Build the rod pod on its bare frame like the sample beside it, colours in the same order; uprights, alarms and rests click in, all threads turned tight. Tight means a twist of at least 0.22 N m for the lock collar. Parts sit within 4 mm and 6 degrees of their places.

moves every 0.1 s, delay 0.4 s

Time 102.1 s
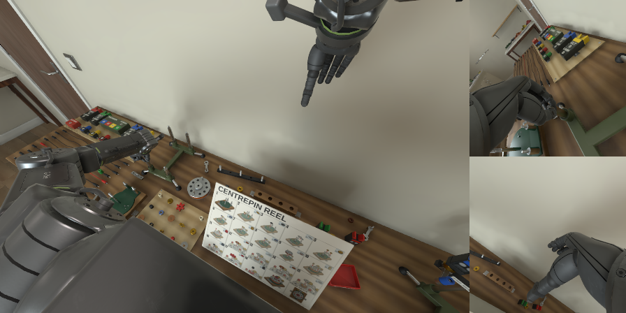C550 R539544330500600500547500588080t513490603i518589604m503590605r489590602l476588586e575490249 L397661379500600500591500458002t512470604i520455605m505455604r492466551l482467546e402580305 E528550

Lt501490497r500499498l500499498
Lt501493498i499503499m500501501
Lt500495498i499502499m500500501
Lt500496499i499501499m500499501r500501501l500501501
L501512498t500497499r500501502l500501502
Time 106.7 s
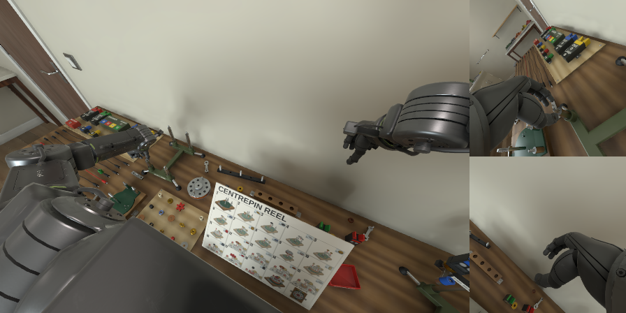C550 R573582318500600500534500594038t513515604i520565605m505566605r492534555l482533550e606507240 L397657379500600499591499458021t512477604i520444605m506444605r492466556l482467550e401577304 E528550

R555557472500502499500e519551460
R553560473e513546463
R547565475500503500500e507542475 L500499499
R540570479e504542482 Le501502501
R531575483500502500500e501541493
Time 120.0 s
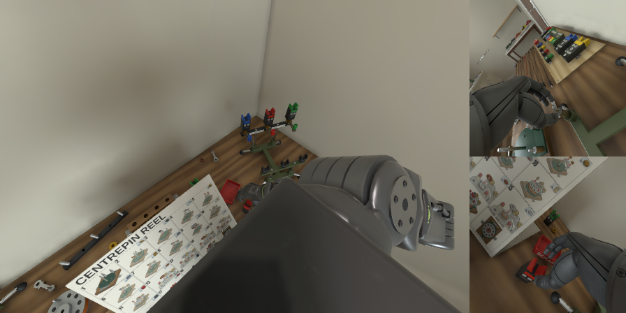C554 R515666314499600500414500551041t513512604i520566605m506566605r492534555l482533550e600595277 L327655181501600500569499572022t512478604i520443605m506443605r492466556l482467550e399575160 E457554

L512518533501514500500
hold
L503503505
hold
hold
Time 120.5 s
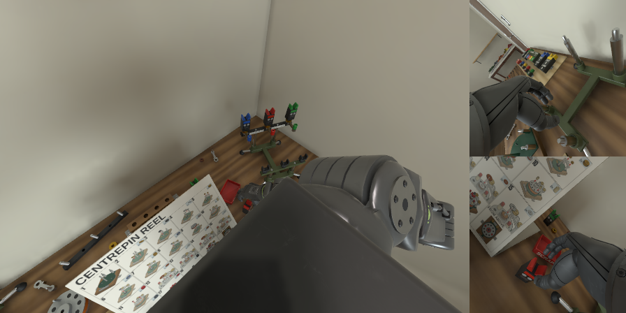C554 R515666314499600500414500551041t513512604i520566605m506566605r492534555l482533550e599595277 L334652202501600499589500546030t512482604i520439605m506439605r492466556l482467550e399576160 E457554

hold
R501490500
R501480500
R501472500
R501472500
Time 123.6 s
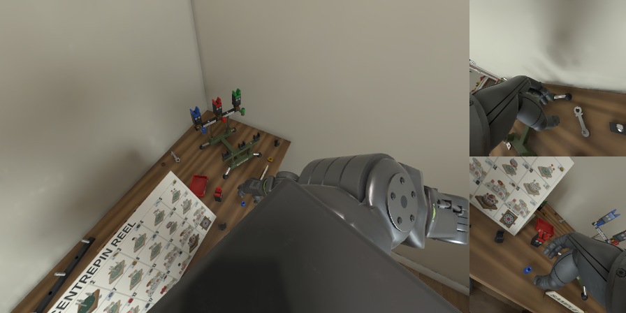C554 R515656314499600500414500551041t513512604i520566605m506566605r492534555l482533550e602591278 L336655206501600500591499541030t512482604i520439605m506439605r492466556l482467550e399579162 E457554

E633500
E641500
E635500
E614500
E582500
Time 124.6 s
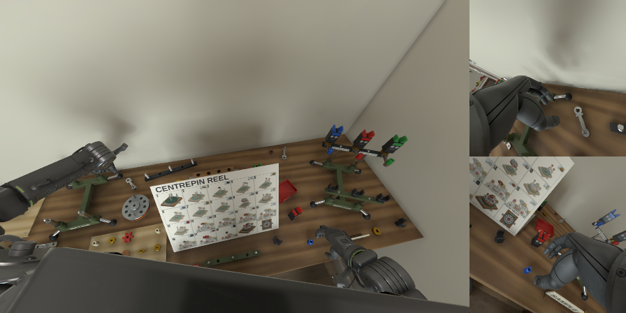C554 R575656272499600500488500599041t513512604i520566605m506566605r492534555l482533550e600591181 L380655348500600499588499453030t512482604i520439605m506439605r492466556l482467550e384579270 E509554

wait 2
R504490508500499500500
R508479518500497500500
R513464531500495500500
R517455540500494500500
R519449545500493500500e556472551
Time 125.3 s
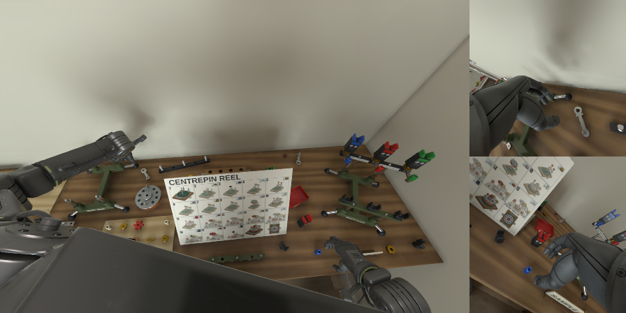C554 R578656267499600500495500600041t513512604i520566605m506566605r492534555l482533550e596591174 L389655356500600499584499446030t512482604i520439605m506439605r492466556l482467550e387579279 E513554

R520447547500493500500e557461557
R519446547500493500500e556445561
R519447546500493500500e545441559
R516452540500494500500e533443550
R513461532500495500500e520457537
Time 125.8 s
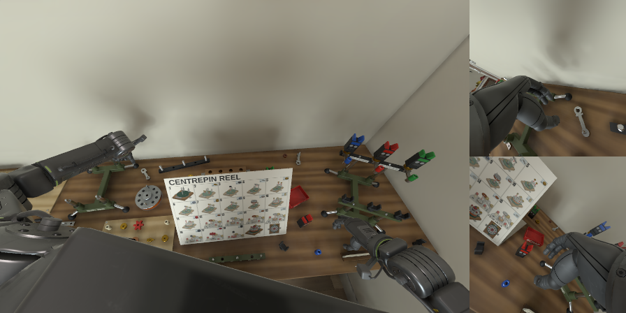C555 R583641281500600500487500599041t513512604i520566605m506566605r492534555l482533550e610587186 L389655356500600499584499446030t512482604i520439605m506439605r492466556l482467550e386579279 E513554

R509475519e510473522
R505487509e505486510
Re501497504
hold
hold
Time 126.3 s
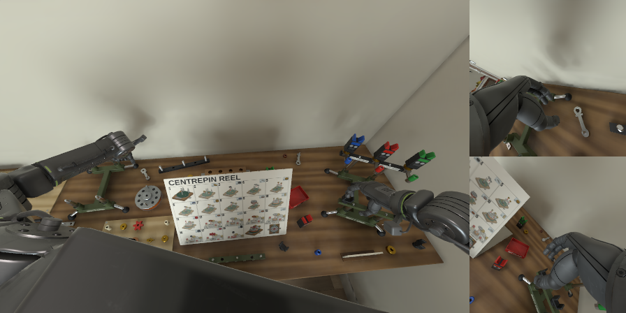C555 R590622298500600499478501598041t513512604i520566605m506566605r492534555l482533550e628565208 L389655356500600499584499446030t512482604i520439605m506439605r492466556l482467550e386578278 E513554

hold
L515503503500506500500
L530508508500513500500
L550513513500521500500
L562517517501527500500
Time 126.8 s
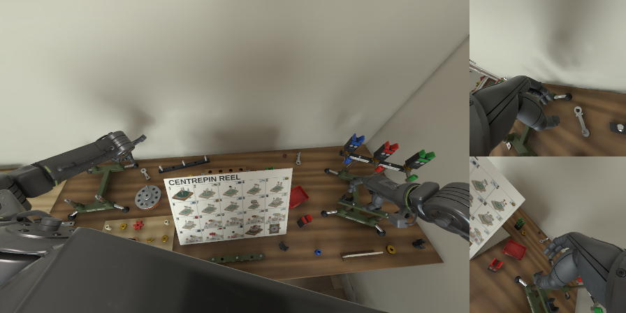C555 R591620299500600499478500598041t513512604i520566605m506566605r492534555l482533550e629562211 L389655356500600499584499446030t512482604i520439605m506439605r492466556l482467550e386578278 E513554

L571519519501530500500
L574520520501531500500
L575520519501532500500
L572521519501531499500e531523519
L561523516501526499500e530520518
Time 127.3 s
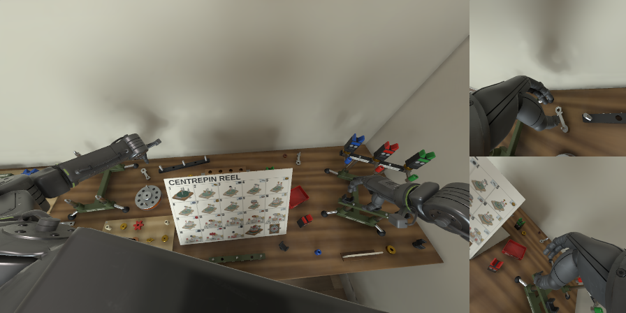C555 R591620299500600500478500598041t513512604i520566605m506566605r492534555l482533550e629562211 L404660361500600499569499428030t512482604i520439605m506439605r492466556l482467550e390584280 E513554

L546523512501520499500
L527517506
hold
L503503499500502500500
L500500499
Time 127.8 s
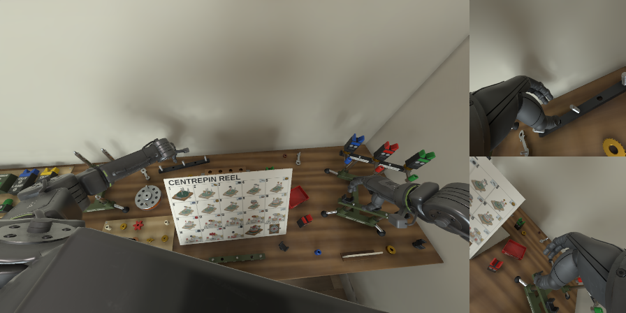C555 R591620299500600500478500598041t513512604i520566605m506566605r492534555l482533550e629562211 L433669369500600500534500406030t512482604i520439605m506439605r492466556l482467550e401594287 E513554

R500499498
hold
hold
hold
hold
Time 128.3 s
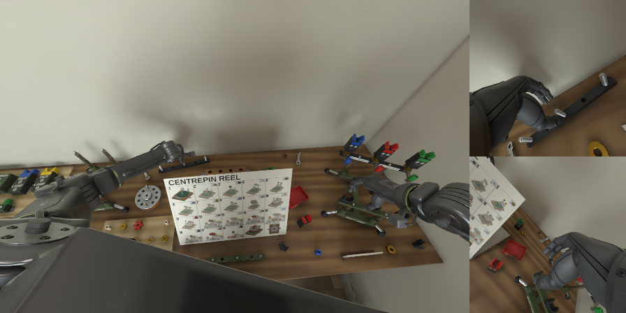C555 R591620299500600500478500598041t513512604i520566605m506566605r492534555l482533550e629562211 L438672370500600500527500404030t512482604i520439605m506439605r492466556l482467550e406597289 E513554

hold
L499500499
hold
L499500499
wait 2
L499510499
L499522499
L499532498
L499534498
L500530498501500500500
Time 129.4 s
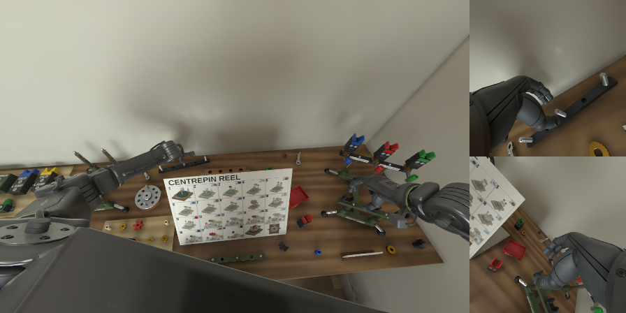C555 R591620299500600500478500598041t513512604i520566605m506566605r492534555l482533550e629562211 L438672370500600500527500404030t512482604i520439605m506439605r492466556l482467550e406597289 E513554

L500523498
L500514499
L499506499
hold
hold
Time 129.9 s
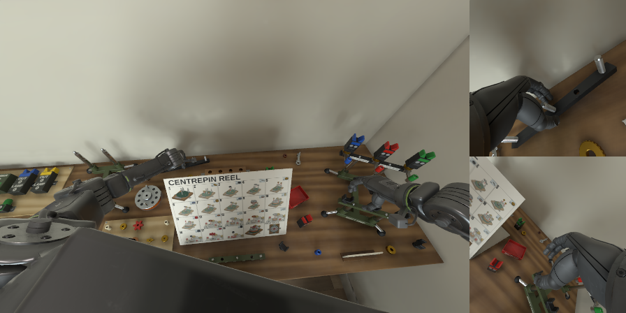C555 R591620299500600500478500598041t513512604i520566605m506566605r492534555l482533550e629562210 L437684370500600500527500404030t512482604i520439605m506439605r492466556l482467550e412602289 E513554

Lt500498500i500502500m500503500
Lt500495500i500504500m500505500
Lm500505500
Lt500496500i500504500m500505500
Lt500496500i500504500m500505500
Li500504500m500505500
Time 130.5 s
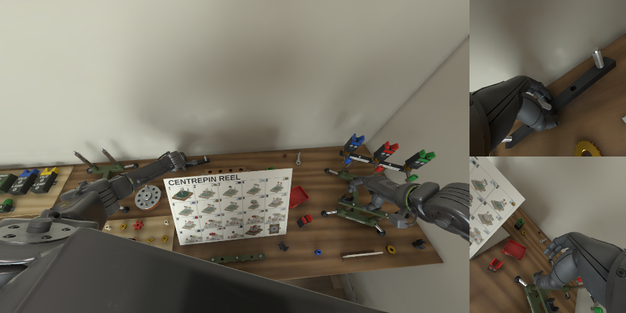C555 R591620299500600500478500598041t513512604i520566605m506566605r492534555l482533550e629562211 L437687370500600500527500404028t512481604i520440605m506440605r492466556l482467550e414604289 E513554

Lt500497500i500504500m500503500
Lt500501500i499504500m500500499
Li499504500
Lt501491498i499502499m499505498r500500499l501500499
Lt502481494i499506498m499510497r500500497l501500498
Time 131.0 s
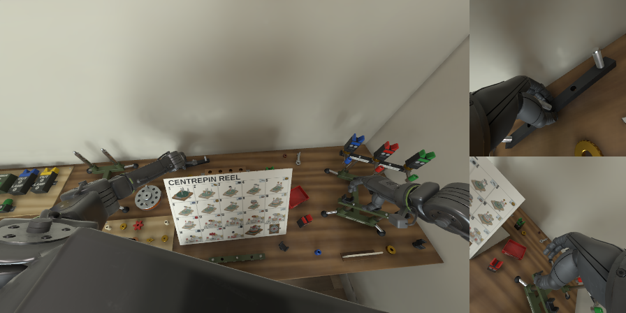C555 R591620299500600500478500598041t513512604i520566605m506566605r492534555l482533550e629562211 L437687370500600500527500404016t513476604i520446605m506447606r492466556l482467550e414604289 E513554

Lt503475490i499509496m499512495
Ll500500498
Lt502477491i498510496m499512495r500500498l500500498
Lr500500498
Lm500512495r500500498l500500498
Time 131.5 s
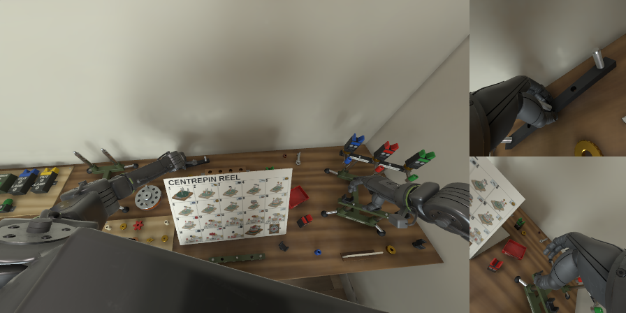C555 R591620299500600500478500598041t513512604i520566605m506566605r492534555l482533550e629562211 L437687370500600500527500404013t513474604i520448605m505449605r492466554l483467549e414604289 E513554

hold
Lr500500498l500500498
hold
L500492500r500500498l500499498
L500479500
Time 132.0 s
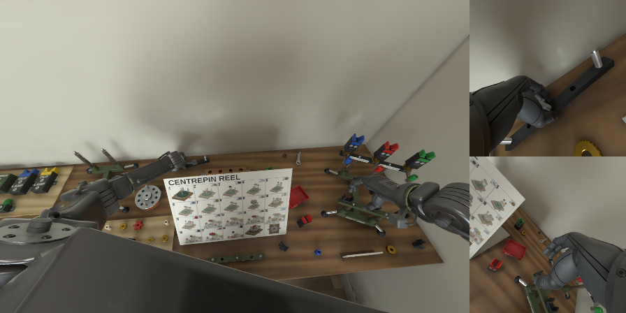C555 R591620299500600500478500598041t513512604i520566605m506566605r492534555l482533550e629562211 L437687370500600500527500404013t512474604i519448605m505449605r492466551l482467546e414604289 E513554

L500458500
L500438499t502478491r499499499l500499499e468472500
L502422498e465465501
L503414498500501500500e467462503
L506411497499502500500e472463503
L508410498499503500500i499510497m499513494r500499499e477464504
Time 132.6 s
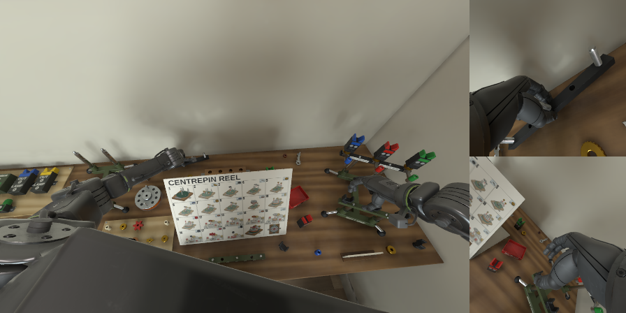C555 R591620299500600499478500598041t513512604i520566605m506566605r492534555l482533550e629562210 L438679370500600500527500404013t512474604i519448605m506449605r492466549l482466544e411602289 E513554

L511411497499505500500e482466506
L514411497500506500500e487468508
L519412496500508500500e492470511
L525413495500509500500e496465516
L534419494499513500500e501461522
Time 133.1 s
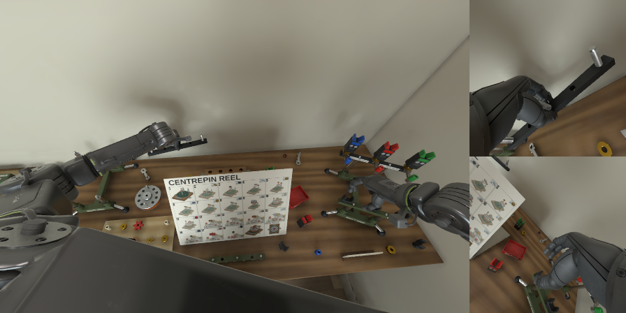C555 R591620299500600499478500598041t513512604i520566605m506566605r492534555l482533550e629562211 L440645370500600501525501403013t513474604i520448605m506449605r491465547l482465543e398588289 E513554

L546427492499517500500e507459527
L560442490499523500500e514462530
L572461489500527500500e523468533
L581479488500531499500e531472535
L586490487500532499500e536478535
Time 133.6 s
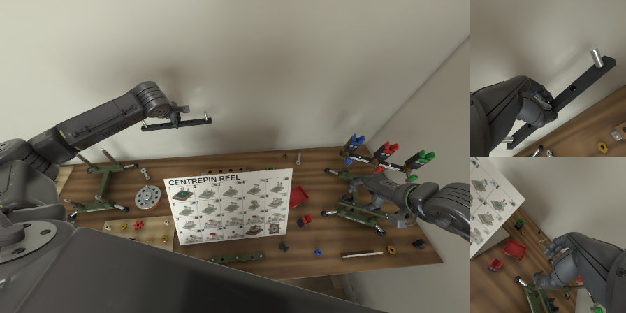C555 R591620299500600500478500598041t513512604i520566605m506566605r492534555l482533550e629561211 L450611368500600501512501401013t513474604i520448605m506449605r491465547l482465543e394574294 E513554

Re499503499 L588495486500533499500e543488535
L588496486500533500500e548495533
L588497485500533500500
L588496484500533499500
L588497481500533499500
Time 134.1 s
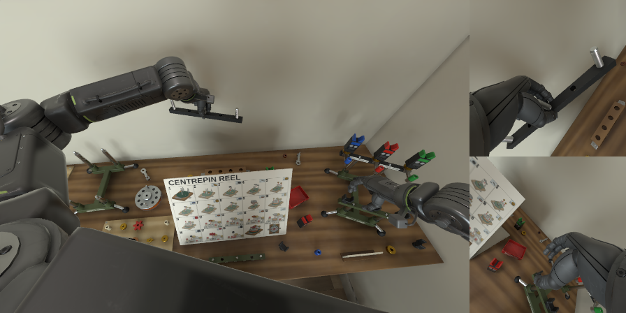C555 R591620299500600500478500598041t513512604i520566605m506566605r492534555l482533550e629561211 L480599364500600500473500404013t513474604i520448605m506449605r491465547l482465543e403561307 E513554

L587496477500533499500t501479492m498514493r500499500
L585495472500532499500e564500516
L583495467501531499500e566497512
L578494459501530499500
L574493451500528499500
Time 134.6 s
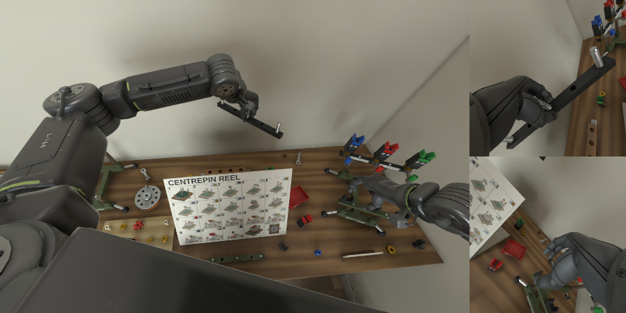C555 R590620299500600500478500598041t513512604i520566605m506566605r492534555l482533550e629561210 L515598358499600500433499426013t513474604i520448605m506449605r491465547l482465543e425560320 E513554

L566492442500525499500
L556492433500521499500
L542491425500516498500
L528491418500511499500e529495496
L516494414500506499500
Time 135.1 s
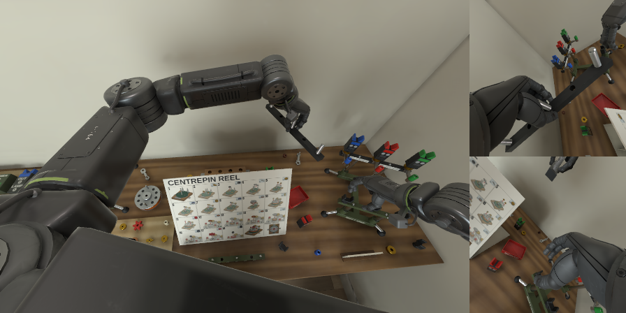C555 R590620299500600499478500598041t513512604i520566605m506566605r492534555l482533550e628561210 L548596344499600500408499460013t512474604i520448605m504449605r492464547l482465543e450560324 E513554

L508500413
L505516419500502499500e525497494
L503537431e523506493
L502558445499501500500
L500572458e514545487
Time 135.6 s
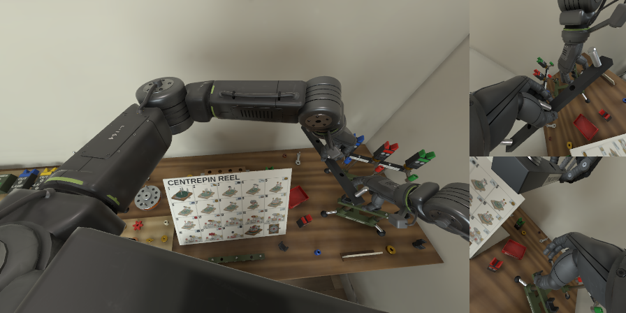C555 R590620299500600500478500598041t513512604i520566605m506566605r492534555l482533550e628561210 L563594313500600500402500478013t512474604i520448605m504449605r492464547l482465543e466559323 E513554

L499579469
L499583476t500479492
L499585482e499562476
L499586486e496563471
L499586489e492565465
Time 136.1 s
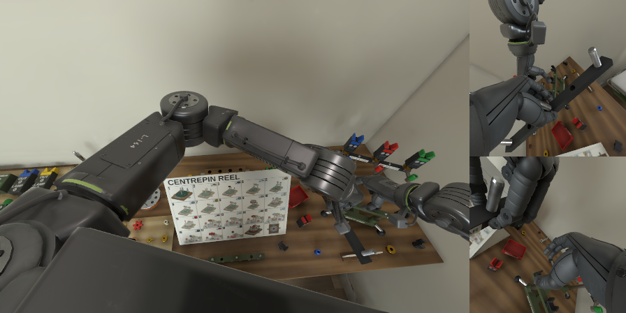C555 R590620299499600500478500598041t513512604i520566605m506566605r492534555l482533550e628561211 L565613288500600500402500479013t512474604i520448605m504449605r492464547l482465543e475565320 E513554

L498587492e490564459
L498587494e489561453
L498585497e490558446
L497577498e493550445
L496563499e496539449
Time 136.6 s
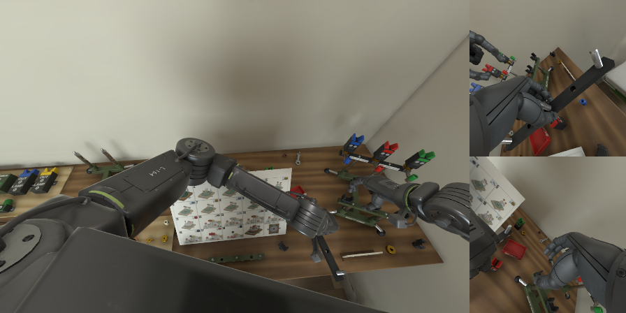C555 R590620299500600500478500598041t513512604i520566605m506566605r492534555l482533550e628561211 L566648281500600499402500479013t512474604i520449605m504449605r492464547l482465543e475590310 E513554

L496544499e498525462
L497524500e499513478
Le500506490
L498502501
hold
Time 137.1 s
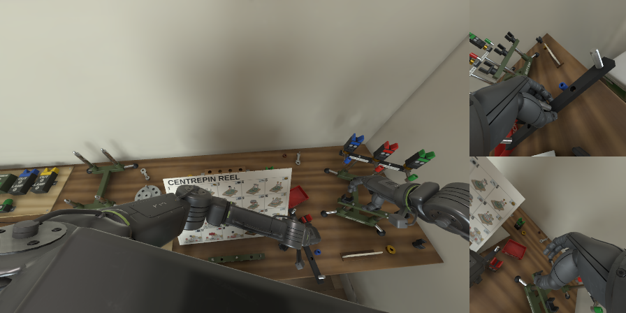C555 R590620299500600500478500598041t513512604i520566605m506566605r492534555l482533550e628561211 L566680280500600499402500480013t512474604i520449605m504449605r492464547l482465543e472612290 E513554

hold
hold
hold
L499500499
L498501498501500499500
L498503497
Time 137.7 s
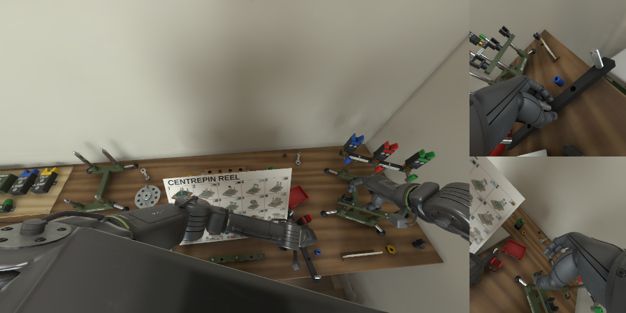C555 R590620299499600500478500598041t513512604i520566605m506566605r492534555l482533550e628561211 L565684280500600500402500479013t511474604i520449605m504449605r492464547l482465543e471616284 E513554

L497504497
L498505497
L498504498
L499504498
L499504499
hold
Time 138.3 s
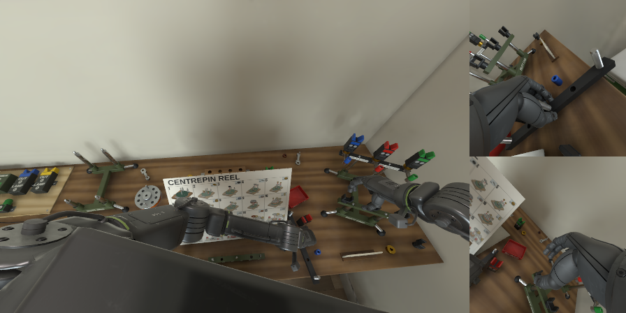C555 R590620299499600500478500598041t513512604i520566605m506566605r492534555l482533550e628561211 L565685280501600500402501479013t511474604i520449605m504449605r492464547l482465543e471616283 E513554

hold
L499499499
hold
L499499500
hold
hold
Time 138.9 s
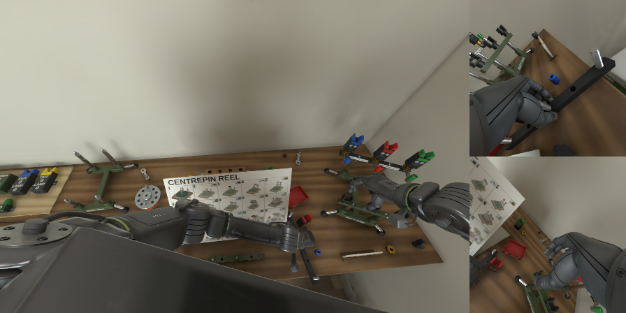C554 R590620299500600500478500598041t513512604i520566605m506566605r492534555l482533550e628561211 L565687279501600500402501479013t511474604i519449605m504449605r492464547l482465543e472617282 E513554

hold
Lt500487496i500505498m500509496
L499499499500499499500t500498500i500501500m500502500
Lt500501500i500499500m500499500
L499498499500500500500t500501500i500498500m500498500
L498490499500501500500t500501500i500498500m500498500
L498478499t500502500i500497500m500498500
L498465500t501506500i500493500m500493500r500500501l500501502
L498458500t501505500m501493500r500503503l500502503
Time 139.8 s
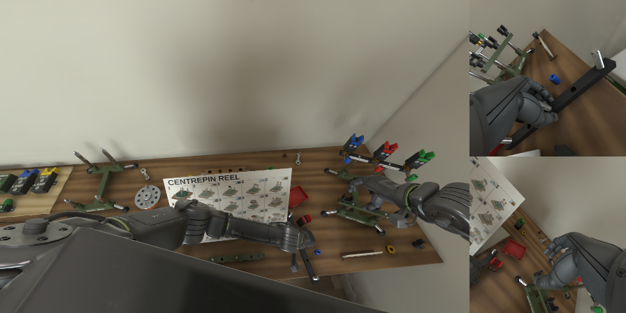C555 R590620299499600500478500598041t513512604i520566605m506566605r492534555l482533550e628561211 L565687279502600500402502479015t511476605i520448605m504448605r492464547l482465543e471617282 E513554

L498467499r500502505l500502505
Lr500501503
Lr500500502
L499498499r500500502l501500501
Ll501500501
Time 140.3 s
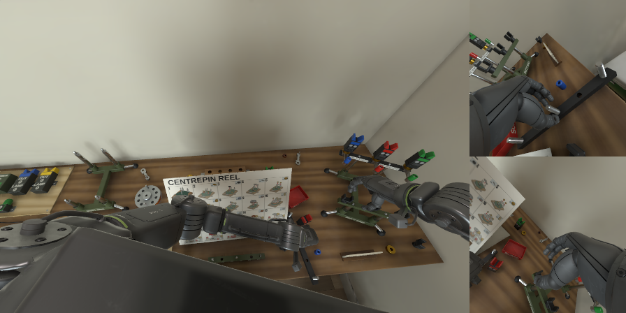C555 R590620299499600500478500598041t513512604i520566605m506566605r492534555l482533550e628561211 L565678279502600500402502479027t512481605i520441605m504441605r492465549l482466545e469616285 E513554

Lr500500502l501500501
L499490500r500500502l500500501
L499473500l500500501
L499451500e499489517
L498432500e501485522
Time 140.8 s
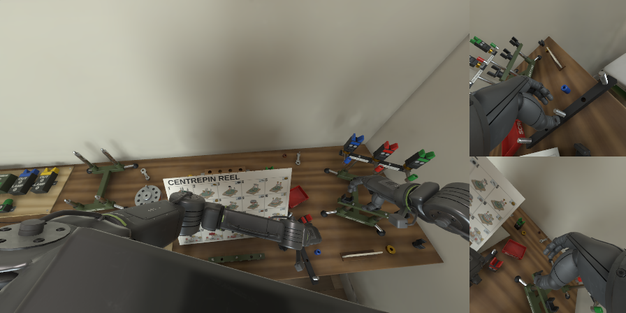C555 R590620299499600500478500598041t513512604i520566605m506566605r492534555l482533550e628561211 L564673279502600500402502480030t512482605i520440605m505439605r492466553l482467549e468615287 E513554

L497420500e504481525
L495414501e508477527
L494411502500499500500e513463538
L492411503e517444549
L490412505500498501500e517425556
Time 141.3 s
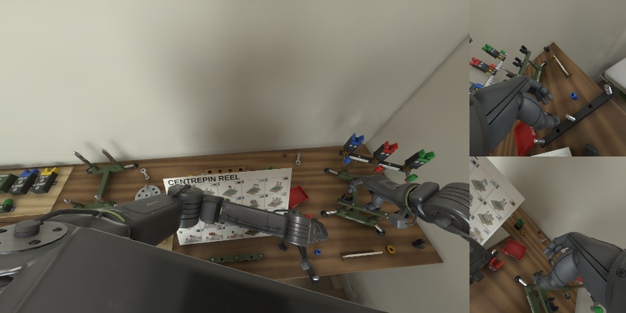C555 R590620299499600500478500598041t513512604i520566605m506566605r492534555l482533550e628561211 L565657279502600500402502479030t512482605i520440605m505439605r492466555l482467550e467613291 E513554

L486413507500498501500e512410555
L477418513500496501500e499402550
L465426521500494501500e480399543
L453447531500492501500e458406534
L442474539499490502500e441419523
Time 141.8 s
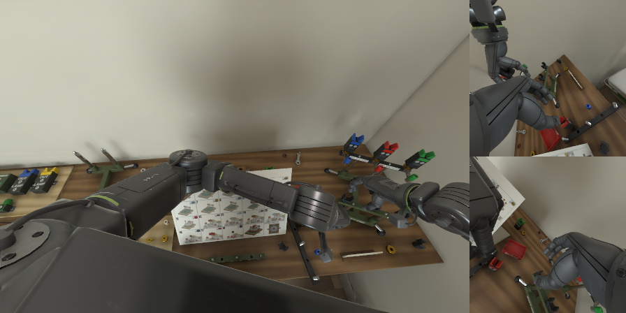C555 R590620299499600500478500598041t513512604i520566605m506566605r492534555l482533550e628561211 L562621281502600501403502478030t512482605i520440605m505439605r492466555l482467550e471596307 E513554

Re500503499 L439505542499489502500e432454511
L442533540499489501500e433493503
L453550532499491501500e446520497
L468556521499494501500e464532494
L481546511500496501500e479527495
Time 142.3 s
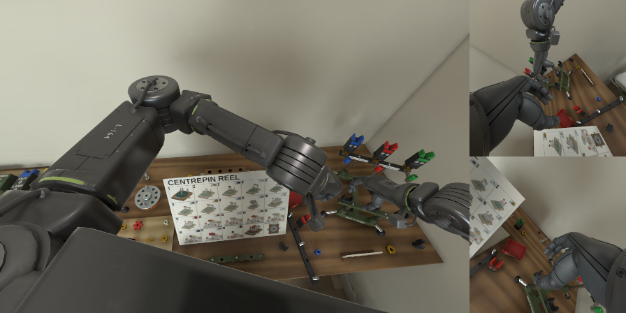C555 R590620299499600500478500598041t513512604i520566605m506566605r492534555l482533550e628561211 L546599292501600501405501469030t512482605i520440605m505439605r492466555l482467550e462558324 E513554

L491528504
hold
hold
hold
hold
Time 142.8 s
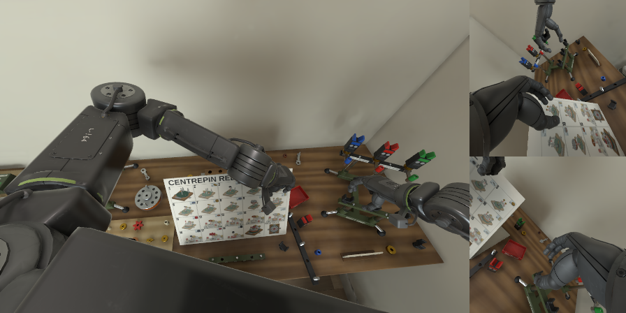C555 R591620299499600500478500598041t513512604i520566605m506566605r492534555l482533550e629561211 L531617303500600500409500459030t512482605i520440605m505439605r492466555l482467550e442562324 E513554

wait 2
R497499498500500501500
R494499498499501505500
R487499497498503511500e500502499
R480499498497506517500e500504500
R473497498496508524500e499506501
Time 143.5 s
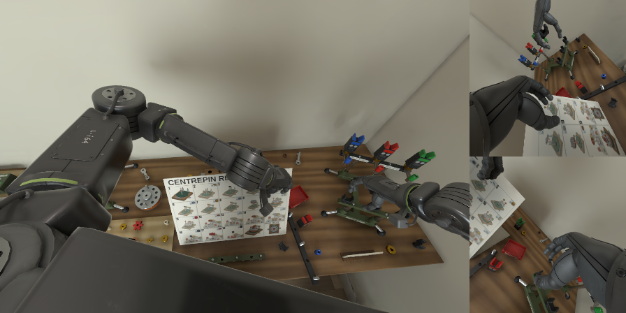C555 R590620299499600500478500598041t513512604i520566605m506566605r492534555l482533550e629561211 L531619303500600500409500458030t512482605i520440605m505439605r492466555l482467550e441564323 E513554

R467494499495511531500e499507500
R463489500494514538500e498508501
R461483503492517544500e498510501
R461476508490521550500e498511503 L499500499
R465470514488525555500e498512503
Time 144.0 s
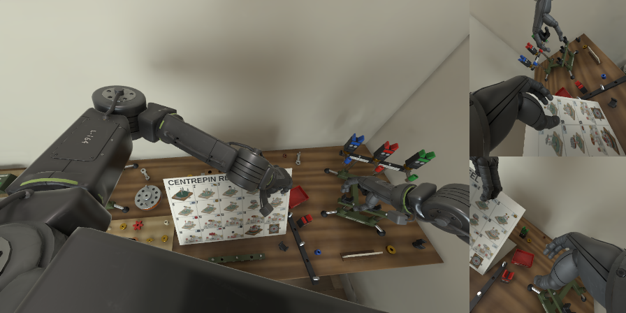C555 R583619299479598497484500599041t513512604i520566605m506566605r492534555l482533550e628562211 L531619303500600500409500458030t512482605i520440605m505439605r492466555l482467550e441564323 E513554

R473465520486529559500e498512503
R483463526483533562500e497514505
R497465532479536565500e497515505
R511471537476539567500e497516506
R524482540472542567500
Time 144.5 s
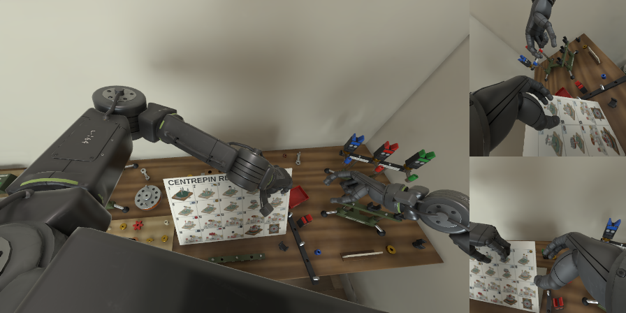C555 R566610302422563500509512599041t513512604i520566605m506566605r492534555l482533550e628565211 L531619303500600500409500458030t512482605i520440605m505439605r492466555l482467550e441564323 E513554

R536497540468545567500
R543515536463546566500e497514510
R546534528460547565500
R543553517456546562500
R536569505452545559500
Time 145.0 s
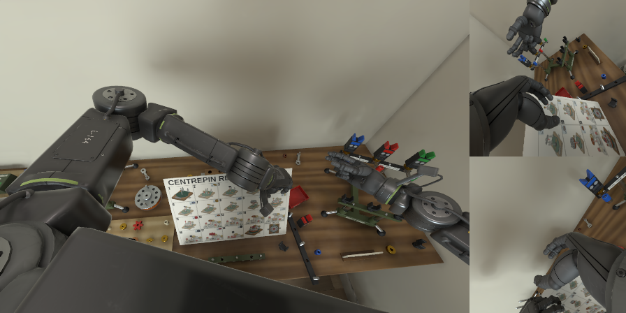C555 R568595318411484542525561576041t513512604i520566605m506566605r492534555l482533550e627571213 L531619303500600500409500458030t512482605i520440605m505439605r492466555l482467550e441564323 E513554

R525579491450543555500
R512583477447541551500
R498581464446538546500
R485574453445535542500
R474564445446531538500
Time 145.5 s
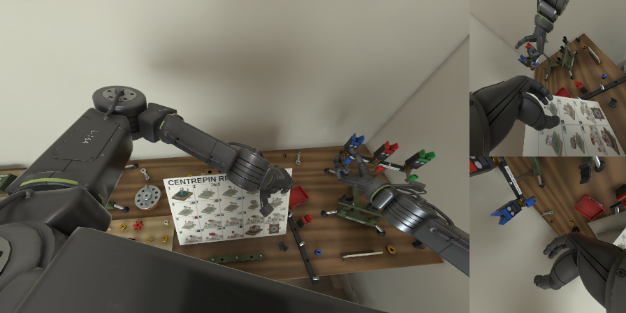C555 R588613329484477596481596519041t513512604i520566605m506566605r492534555l482533550e626576217 L531619303500600500409500458030t512482605i520440605m505439605r492466555l482467550e441564323 E513554

R466552441447526534500e496510514
R462538440450522530500e497507514
R460525443453518527500e498505514
R462514447457515523500e498504513
R465505453461512520500e498504512
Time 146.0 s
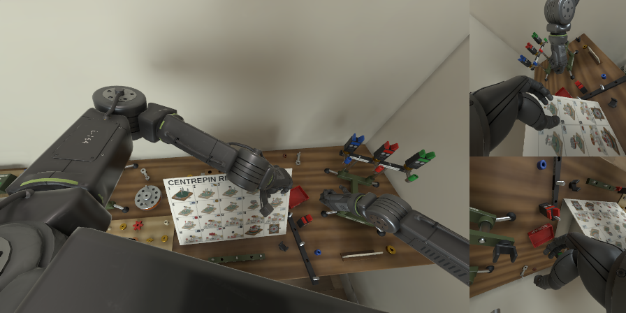C555 R587647313525554580425563480041t513512604i520566605m506566605r492534555l482533550e625580223 L531619303500600500409500458030t512482605i520440605m505439605r492466555l482467550e441564323 E513554

R469499460467509516500e498504510
R474495467473507513500e498503509
R480494475479505510500e498502507
R487495483485503507500
R492497490
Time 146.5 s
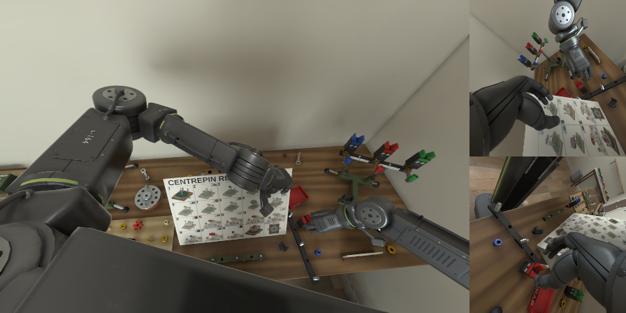C555 R572657289511596526405518475041t513512604i520566605m506566605r492534555l482533550e624582227 L531619303500600500409500458030t512482605i520440605m505439605r492466555l482467550e441564323 E513554

R496498496496501502500
hold
hold
hold
hold
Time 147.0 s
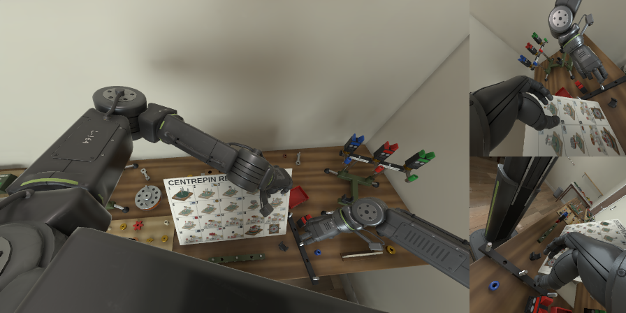C555 R566656279501600500402501478041t513512604i520566605m506566605r492534555l482533550e623583230 L531619303500600500409500458030t512482605i520440605m505439605r492466555l482467550e441564323 E513554

hold
R497499499
hold
hold
R498499500
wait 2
R499499499
